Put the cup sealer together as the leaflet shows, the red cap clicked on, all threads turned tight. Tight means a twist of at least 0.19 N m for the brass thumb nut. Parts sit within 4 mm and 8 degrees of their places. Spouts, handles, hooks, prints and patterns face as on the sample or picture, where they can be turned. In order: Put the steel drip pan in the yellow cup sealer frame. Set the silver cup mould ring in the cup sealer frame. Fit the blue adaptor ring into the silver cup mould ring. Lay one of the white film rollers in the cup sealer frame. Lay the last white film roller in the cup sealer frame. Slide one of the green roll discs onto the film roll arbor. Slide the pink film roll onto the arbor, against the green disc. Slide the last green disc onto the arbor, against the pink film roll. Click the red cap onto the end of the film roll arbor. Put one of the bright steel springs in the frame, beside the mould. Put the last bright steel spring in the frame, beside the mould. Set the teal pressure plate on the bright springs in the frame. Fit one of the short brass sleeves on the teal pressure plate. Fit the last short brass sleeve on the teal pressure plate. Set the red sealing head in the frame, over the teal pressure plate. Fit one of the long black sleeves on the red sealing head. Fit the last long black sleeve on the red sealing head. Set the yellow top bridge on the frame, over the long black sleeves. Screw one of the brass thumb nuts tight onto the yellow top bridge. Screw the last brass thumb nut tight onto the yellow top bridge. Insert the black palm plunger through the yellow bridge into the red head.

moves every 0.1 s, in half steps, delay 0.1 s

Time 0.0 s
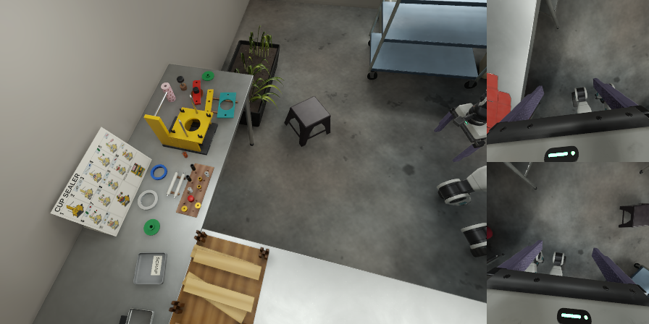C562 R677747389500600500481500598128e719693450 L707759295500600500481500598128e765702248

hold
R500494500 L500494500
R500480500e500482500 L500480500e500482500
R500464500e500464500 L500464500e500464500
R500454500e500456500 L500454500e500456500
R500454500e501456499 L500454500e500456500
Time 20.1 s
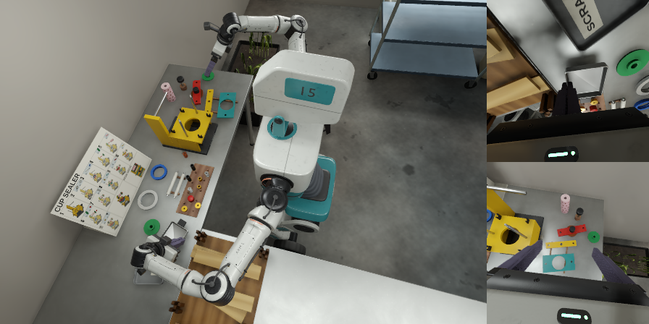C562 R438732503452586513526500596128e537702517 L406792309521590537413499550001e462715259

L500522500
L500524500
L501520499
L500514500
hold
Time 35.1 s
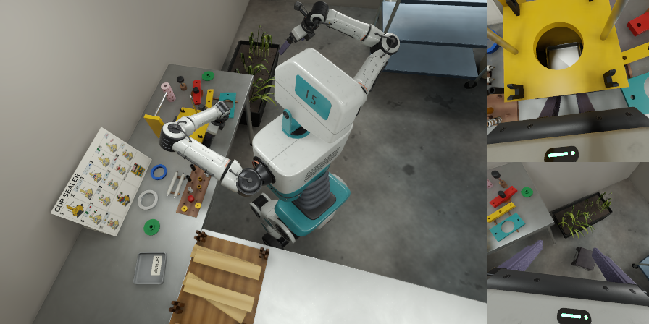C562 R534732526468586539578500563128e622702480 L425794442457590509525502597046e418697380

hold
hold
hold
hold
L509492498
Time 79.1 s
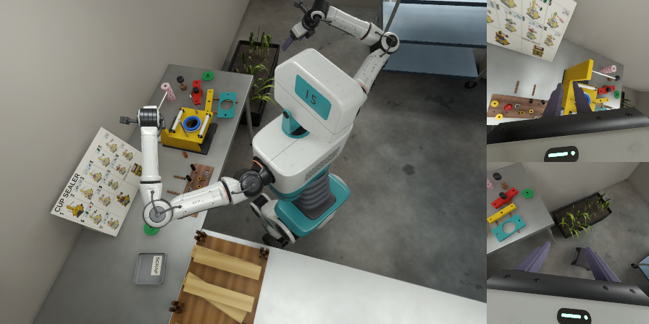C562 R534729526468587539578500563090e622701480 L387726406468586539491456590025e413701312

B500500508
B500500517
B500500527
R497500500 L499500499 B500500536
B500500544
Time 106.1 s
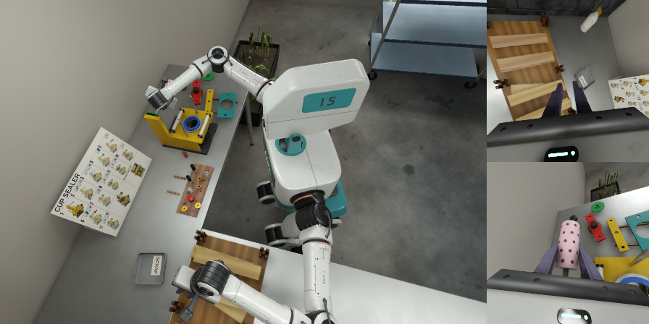C562 R380748473480566572584550477048e453698471 L433726256450586491418456536025e528700234

R487500444e476498459
R487498444
R486498443
R487500450
R489500458
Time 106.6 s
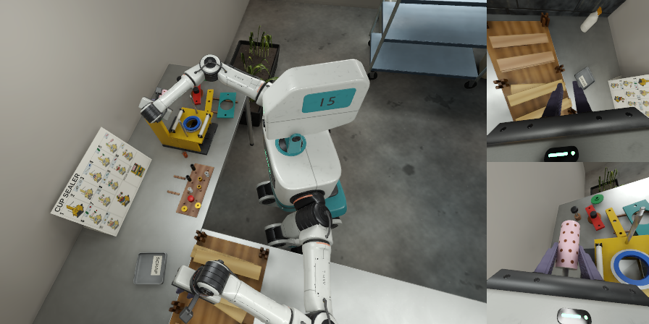C562 R376748459480566572584550477048e446697459 L433726256450586491418456536025e528700234

R493498469
R495498480e496494484
R498498491e500490492
hold
R500498497500500500500
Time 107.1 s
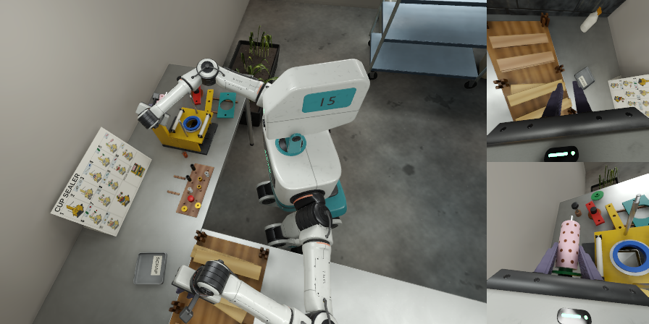C562 R375748454480566572584550477048e445696455 L433726257450586491418456536025e528700234

hold
R499500499500500500514
hold
hold
hold
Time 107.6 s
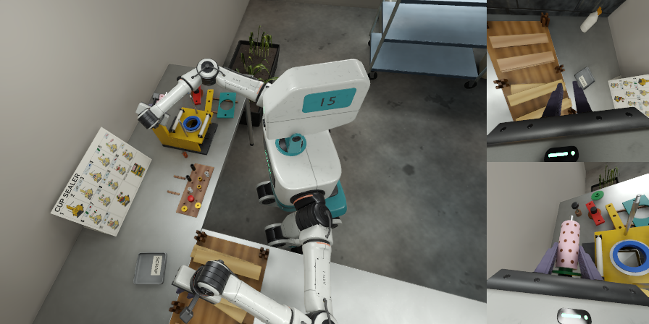C562 R375748454480566572584550478061e445696455 L433726257450586491418456536025e528700234

hold
hold
R501500501
hold
hold
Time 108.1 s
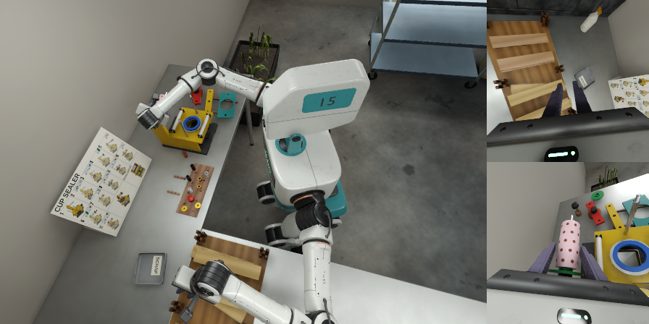C562 R375748454480566572584550478062e445696454 L433726256450586491418456536025e528700234

R500500500
hold
hold
hold
hold
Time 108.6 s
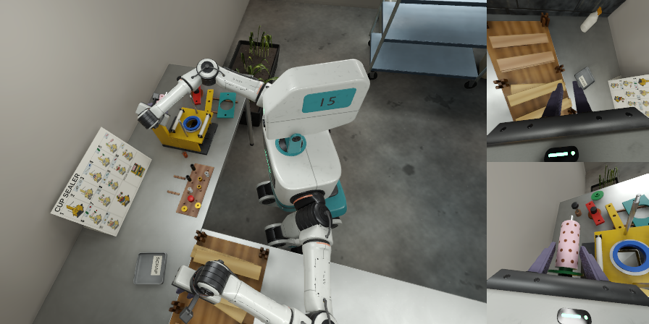C562 R375748454480566572584550477062e445696455 L433726256450586491418456536025e528700234

hold
hold
hold
hold
hold
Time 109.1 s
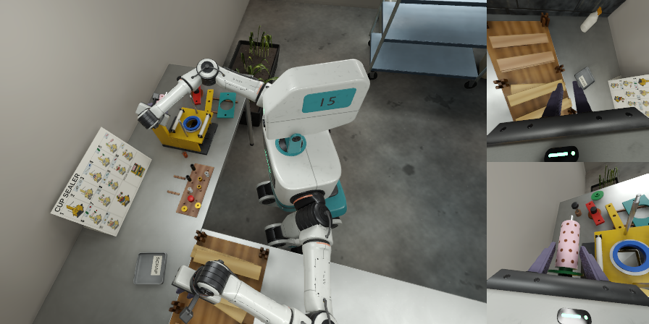C562 R375748454480566572584550478062e445696454 L433726256450586491418456536025e528700234

R503492492
R507482480e501480486
R512464462e503466473
R518450457499500499503e504458469
R525444488499500496500e516456496
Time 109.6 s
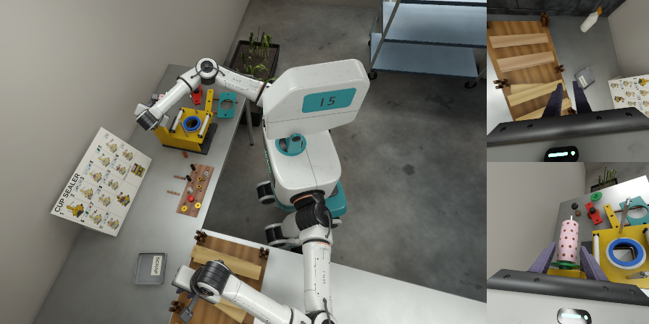C562 R377741447480566572584550478062e446690450 L433726256451586491418456536025e528700234

R530446532496500493506e530452527
R532464571493500490500e537466555
R531484591492500488503
R530506598494500487500
R530520598495500488500
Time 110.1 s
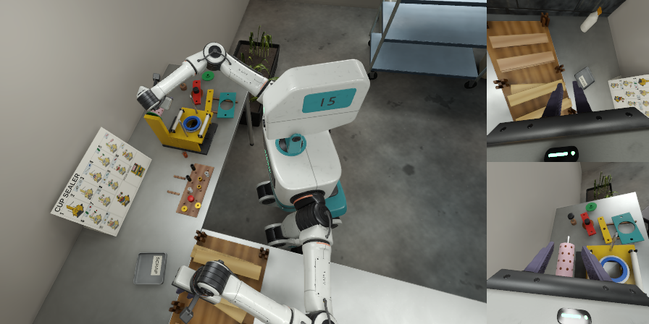C562 R386733465486572568588541476071e455684465 L433726257450586491418456536025e528700234

R531534593495500488500
R531544591495500488505
R531550588495500488500
R530550586495500488500
R530550586496500490500
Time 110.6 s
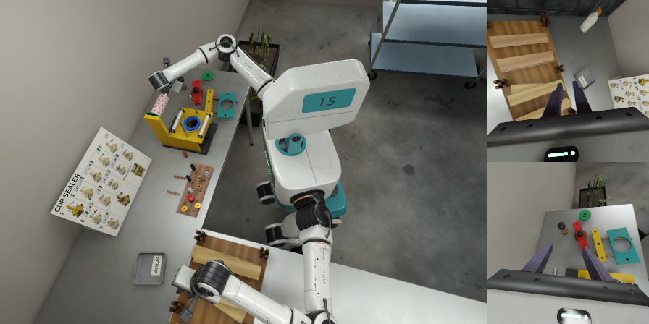C562 R395745490494577564592529474076e465692482 L433726256450586491418456536025e528701234

R530550586496500490504
R531550588495500488500
R531550588495500488500
R530550586493498490500
R530550586496498490505e533540530
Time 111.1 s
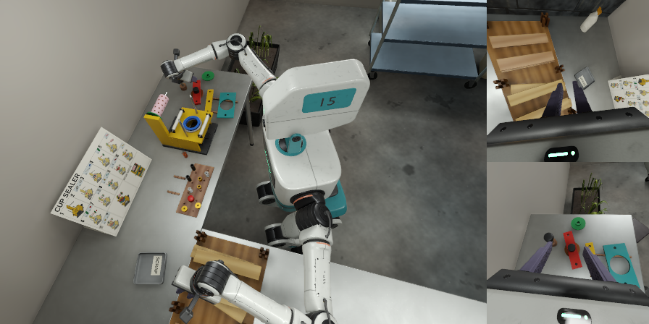C562 R403759514501580560595518474080e475701493 L433726256450586491418456536025e528701234

R531550588496500490500
R530548586495500488500
R530548586495500488500
R530548586495498491504e514528512
R530548586495498491500e511530509
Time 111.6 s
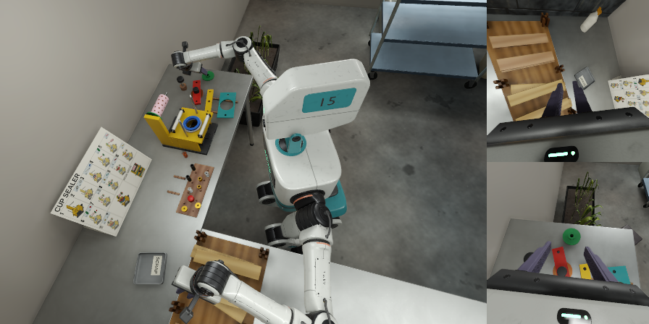C562 R411771536509582556596508473089e480707497 L433726256450586491418456536025e528700234

R530548583496500490500e500518500
R524548565498500491500
R514548542499498496500
R505540520499498499500
R501528507
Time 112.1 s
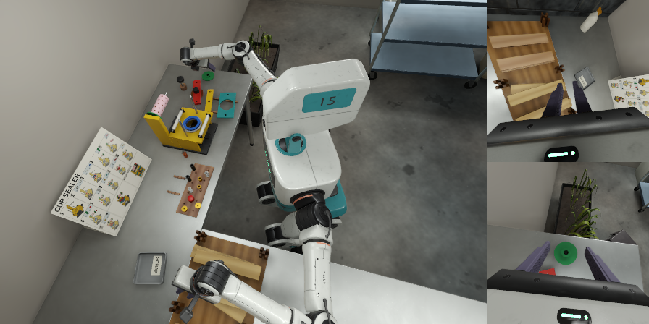C562 R418786553515584553597500474089e478713497 L433726257450586491418456536025e528700234

R500516500
hold
hold
hold
hold
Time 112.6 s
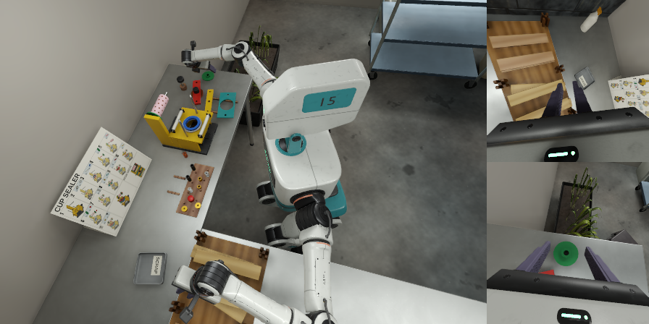C562 R418788553514584553597500474089e478714496 L433726256450586491418456536025e528700234

hold
hold
hold
hold
hold
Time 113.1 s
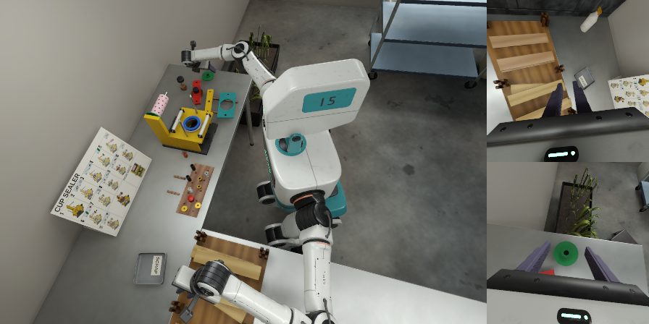C562 R418788553514584553597500474089e478714496 L433726256450586491418456536025e528700234

hold
hold
hold
hold
hold
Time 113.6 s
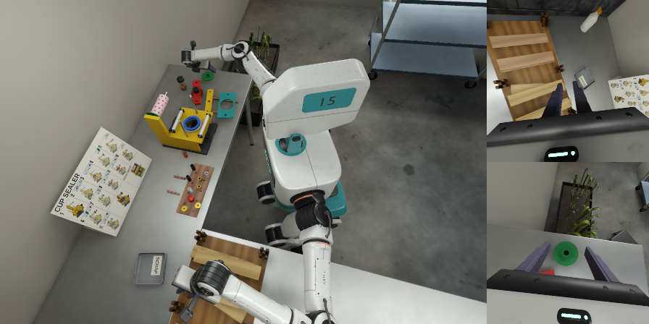C562 R418788553514584553597500474089e478714496 L433726256450586491418456536025e528700234

hold
hold
hold
hold
R499512499
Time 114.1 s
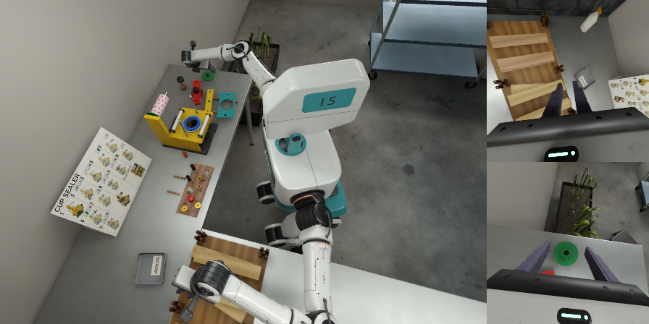C562 R418788553514584553597500474089e478714496 L433726256450586491418456536025e528700234

R497524500
R497536500
R499544499
R500538500
R500524500
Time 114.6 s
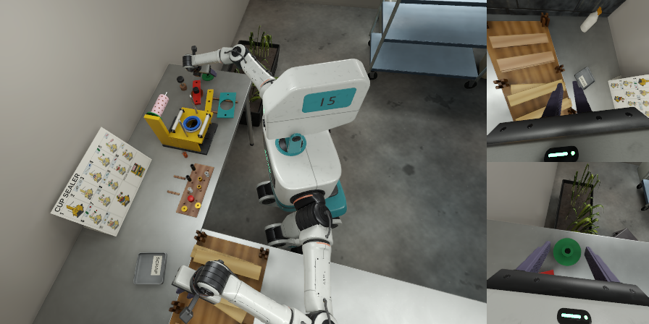C562 R417797553514584553597500474089e475716495 L433726257450586491418456536025e528700234

R500512500
hold
hold
R500500500500500500460
R500500500500500500460
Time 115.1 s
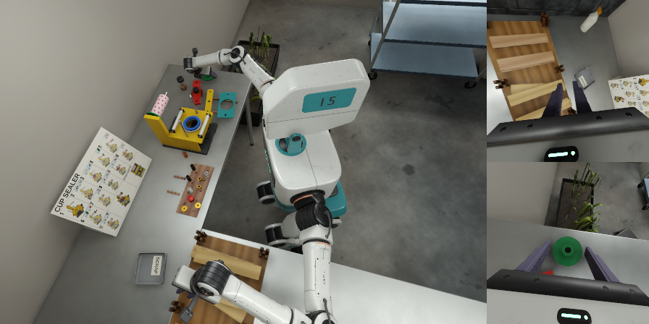C562 R417799553514584553597500474089e475717495 L433726256450586491418456536025e528700234

R500500500500500500460
hold
R500500500500500500460
R500500500500500500490
R500498500500500500490
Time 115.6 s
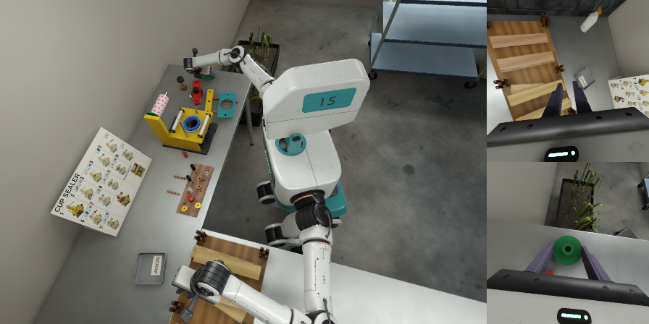C562 R417799553514584553597500474068e475717495 L433726256450586491418456536025e528700234

R500498500500500500490
hold
hold
hold
hold
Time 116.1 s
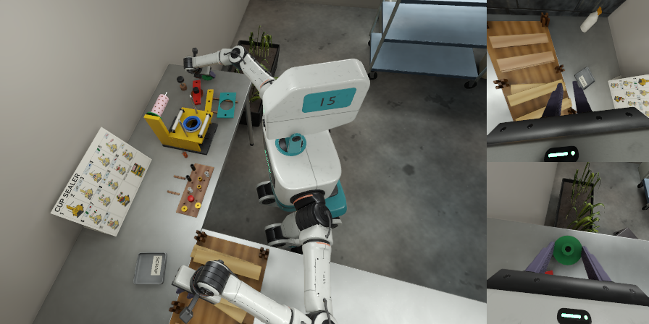C562 R417798553514584553597500474068e475717495 L433726257450586491418456536025e528700234

hold
hold
hold
R499488499
R497472497499500501500
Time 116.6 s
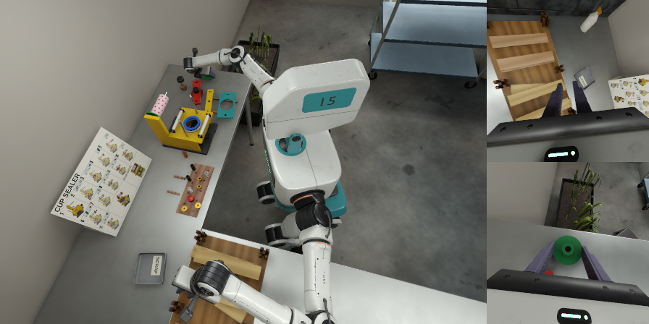C562 R417798553514584553597500474068e475717495 L433726257450586491418456536025e528700234

R491456484490498507500
R484448468480494510500
R478454455472492514500
R475464449470492517500
R476468447468490518500
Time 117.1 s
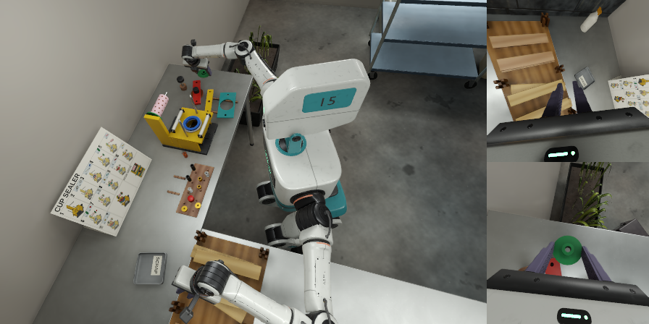C562 R412786544502593536598506479068e483713499 L433726256450586491418456536025e528700234

R474468445468490518500
R471468445468490518500
R471468445468490518500
R476468447467492517500
R476466447467492517500
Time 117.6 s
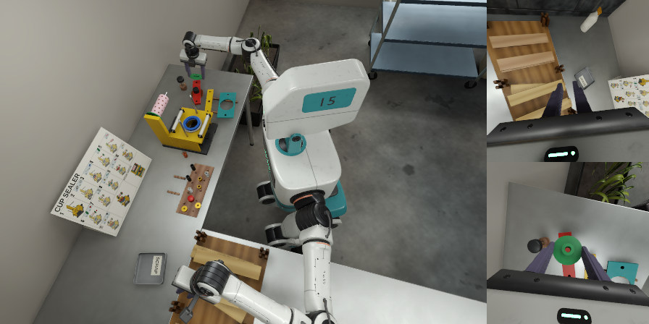C562 R406778530484598509597517484068e488713501 L433726256450586491418456536025e528700234

R474464445468490518500
R474464445468490518500
R474464445468490518500
R474462445468490518500
R476460447468490518500
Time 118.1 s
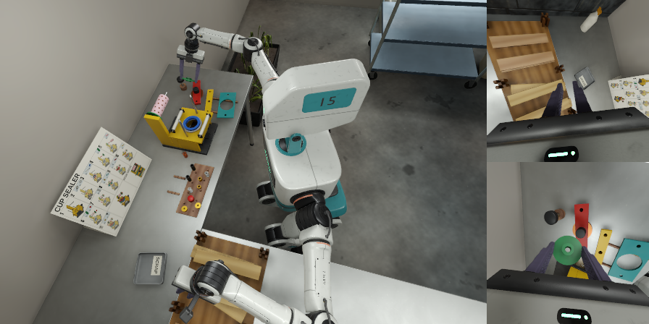C562 R398767515468592478595530486068e489713501 L433726257450586491418456536025e528700234

R476460447467490517500
R476460447467492517500
R476460447468492518500
R477458445468490518500
R478458447468490518500
